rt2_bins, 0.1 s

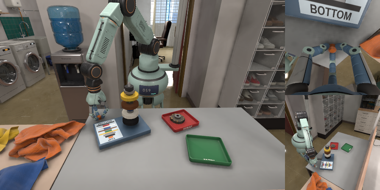R 401 -285 19, 0 0 -100, 8 -100 0, 19, tips 0 -18 147, 15 8 148, -16 9 147. Base. Camera 1043 -61 480, -89 1 -46, 1 100 0

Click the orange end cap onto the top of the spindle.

0 128 128 128 128 128 128 251 128 131 127 125 126 125 131 126 126 128 128 128
